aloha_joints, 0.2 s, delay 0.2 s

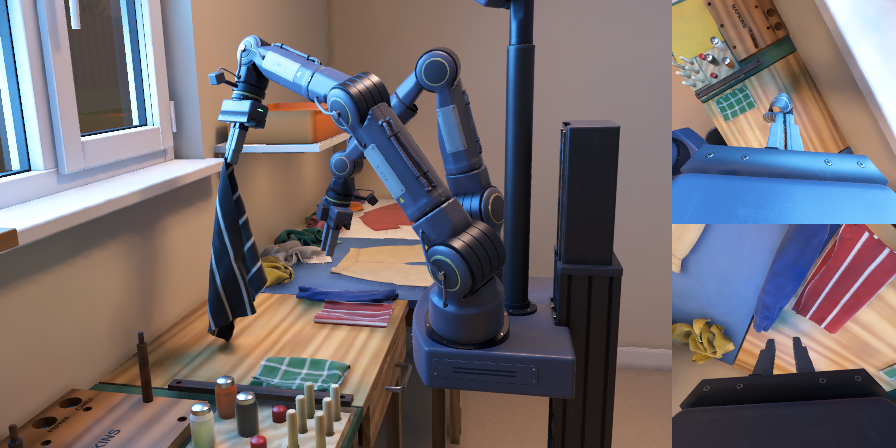R joints -58 29 -63 119 10 31 -44, 429 -199 912, 26 0 -97, -55 82 -15, 25. L joints -34 44 5 40 -43 106 -98, 554 70 1179, 22 30 -93, 82 -57 1, 2. Torso joints 466. Base. Camera -9 1355 1353, 25 -94 -23, -97 -25 -4
[-0.587, 0.761, 0.080, 0.702, -0.748, 1.842, -1.711, 0.02, -1.015, 0.499, -1.097, 2.084, 0.180, 0.549, -0.762, 0.23, 0.466, 0.000, 0.000, 0.000]

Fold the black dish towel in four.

[-0.602, 0.784, 0.085, 0.775, -0.739, 1.787, -1.645, 0.05, -1.016, 0.498, -1.097, 2.084, 0.180, 0.549, -0.762, 0.23, 0.466, 0.000, 0.000, 0.000]
